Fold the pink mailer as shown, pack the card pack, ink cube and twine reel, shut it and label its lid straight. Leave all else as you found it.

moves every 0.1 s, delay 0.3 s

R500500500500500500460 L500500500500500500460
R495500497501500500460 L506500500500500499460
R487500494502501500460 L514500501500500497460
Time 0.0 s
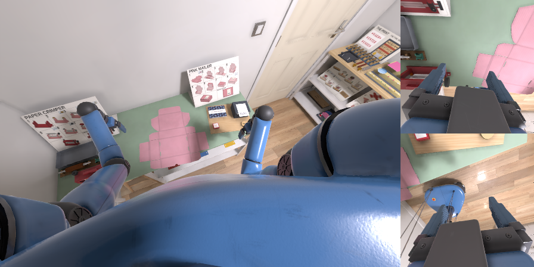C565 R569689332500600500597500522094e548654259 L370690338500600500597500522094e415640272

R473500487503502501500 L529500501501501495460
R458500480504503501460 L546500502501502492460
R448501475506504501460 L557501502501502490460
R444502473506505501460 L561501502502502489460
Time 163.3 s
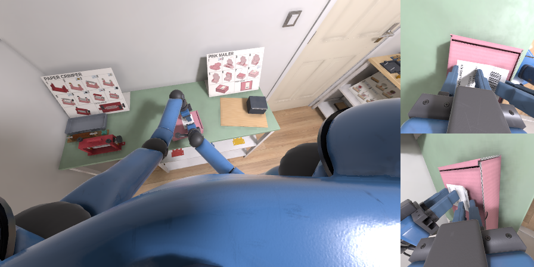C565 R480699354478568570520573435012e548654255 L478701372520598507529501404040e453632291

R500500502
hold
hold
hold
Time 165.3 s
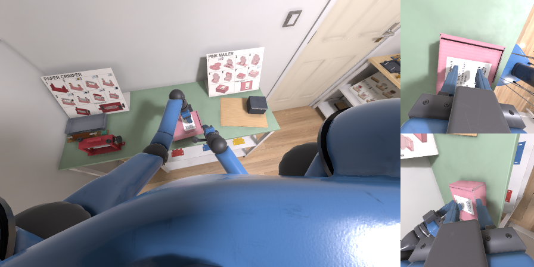C565 R506684341478569569521572434047e562650234 L480697365521598503529496404040e452635286

L501509500
L501506500501500500500
hold
hold
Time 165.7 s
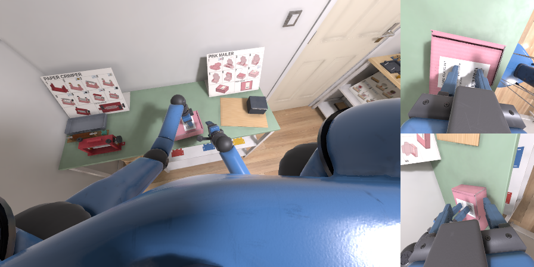C565 R511683341479569569520572434070e561649230 L481702363520598506530500404040e453638281

hold
L500500499
L500494499
R500500500 L496481498
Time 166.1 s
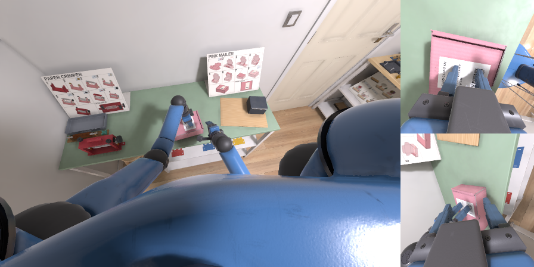C565 R510683341479569569520572434070e561649231 L481702363520598507530501405040e453639281

L489469496
L474466489
L460469484
L451475481
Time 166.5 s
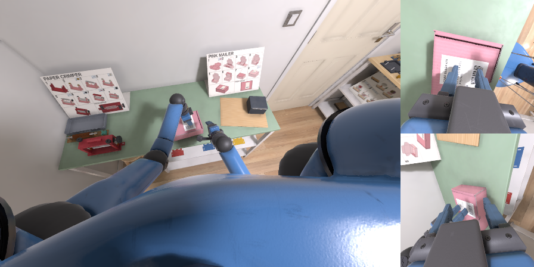C565 R510683341479569569520572434070e561649230 L480696362520598507530500404040e452639280

L446482479500500500520
L445489478
L449493480
L461496485
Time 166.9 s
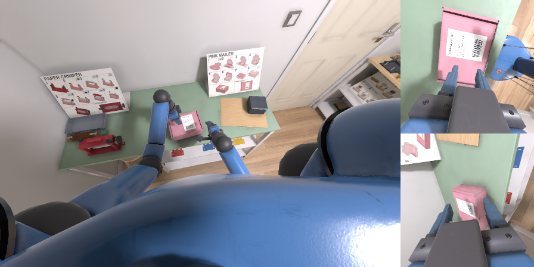C565 R510683341479569569520572434070e561649231 L462684355520598507530501404040e446643274

L475498490
L488499495
hold
hold
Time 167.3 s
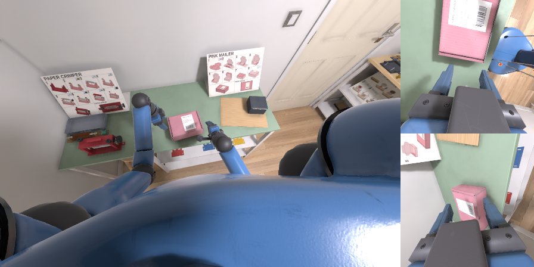C565 R511683341479569569520572434070e561649231 L443681348521598507530501405060e439646268

hold
hold
hold
hold
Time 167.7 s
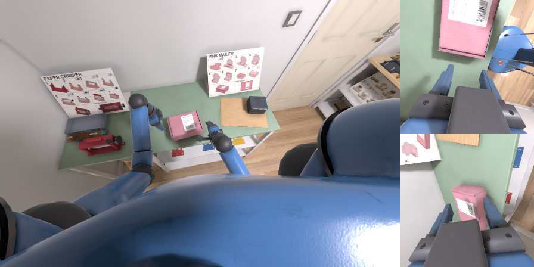C565 R510683341479569569520572434070e561649230 L441681347520598507530501404060e438647267

hold
L500500500
hold
hold
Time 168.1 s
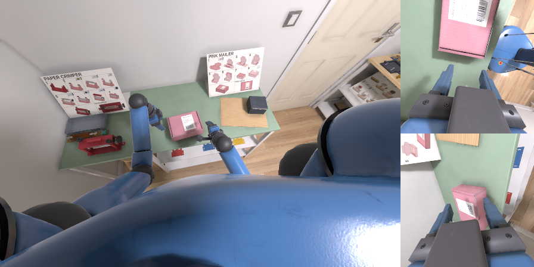C565 R510683341479569569520572434070e561649230 L441681347520598507530501404060e438647267

hold
hold
hold
hold
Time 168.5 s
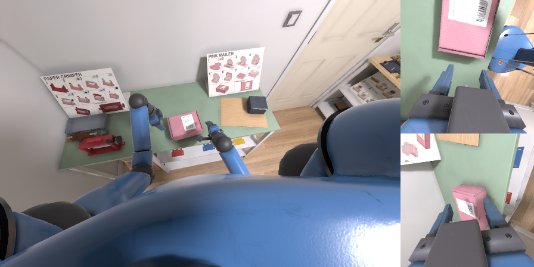C565 R510683341479569569520572434070e561649230 L441681347520598507530501404060e438647267

done
